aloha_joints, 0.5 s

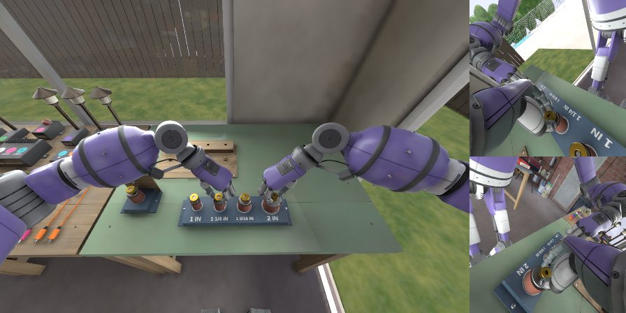R joints 80 55 -71 112 100 -67 -58, 380 -120 96, 1 -1 -100, -26 96 -1, 17, tips 14 31 124, 24 63 125, 6 62 124, -10 40 61. L joints 78 43 -69 110 93 -70 -50, 378 50 97, 0 0 -100, 31 95 0, 17, tips 16 -31 124, 23 -64 125, 6 -63 125, -10 -41 61. Torso joints 461. Base. Head 0 48. Camera 151 0 527, 67 0 -74, 0 -100 0
[1.365, 0.750, -1.203, 1.928, 1.630, -1.220, -0.870, 0.18, 0.016, -0.031, 0.124, 0.023, -0.064, 0.125, 0.006, -0.063, 0.125, -0.010, -0.041, 0.061, 1.395, 0.961, -1.246, 1.953, 1.752, -1.166, -1.011, 0.17, 0.014, 0.031, 0.124, 0.024, 0.063, 0.125, 0.006, 0.062, 0.124, -0.010, 0.040, 0.061, 0.461, 0.000, 0.000, 0.000, -0.001, 0.837]

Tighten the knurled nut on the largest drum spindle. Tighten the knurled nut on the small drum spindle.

[1.520, 0.443, -1.330, 1.586, 1.812, -1.757, -1.745, 0.03, 0.015, -0.043, 0.121, 0.023, -0.058, 0.124, 0.006, -0.059, 0.123, -0.010, -0.042, 0.057, 1.059, 1.073, -1.020, 2.337, 0.892, -1.029, 0.353, 0.02, 0.018, 0.043, 0.121, 0.022, 0.056, 0.123, 0.006, 0.058, 0.123, -0.010, 0.042, 0.057, 0.462, 0.000, 0.000, 0.000, -0.001, 0.837]
